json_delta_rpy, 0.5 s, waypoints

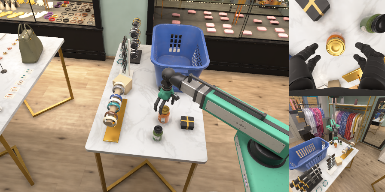R 504 -350 128, 0 0 -100, 60 80 0, 96, tips 18 -56 147, 18 56 147, -18 56 147, -18 -56 147. Camera 560 616 1135, 5 -72 -69, -99 -10 3

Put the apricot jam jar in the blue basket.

{"arm": {"position": {"x": -3.6, "y": -1.8, "z": -62.3}, "thumb": {"thumb_x": 0.0, "thumb_y": -0.1, "thumb_z": 0.0}, "index": {"index_x": 0.0, "index_y": 0.3, "index_z": 0.0}, "middle": {"middle_x": 0.0, "middle_y": 0.3, "middle_z": 0.0}, "ring": {"ring_x": 0.0, "ring_y": -0.2, "ring_z": 0.0}}}
